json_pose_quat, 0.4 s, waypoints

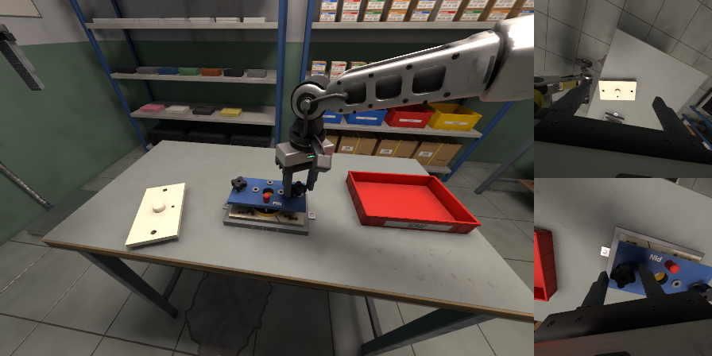R 443 -68 101, 0 0 -100, -38 93 0, 52. L 421 439 323, 0 0 -100, 100 6 0, 110. Base. Head 1 40. Camera 125 2 401, 76 2 -64, 2 -100 0
{"right": {"position": [0.443, -0.068, 0.101], "rotation": [0.001, 0.192, -0.981, 0.001], "gripper": 0.052}, "left": {"position": [0.421, 0.439, 0.323], "rotation": [0.002, -0.685, -0.729, 0.000], "gripper": 0.110}, "base": [0.000, 0.000, 0.000], "head": [0.023, 0.701]}

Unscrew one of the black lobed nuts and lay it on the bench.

{"right": {"rotation": [0.001, -0.265, -0.964, 0.000]}, "left": {"position": [0.421, 0.439, 0.322]}}
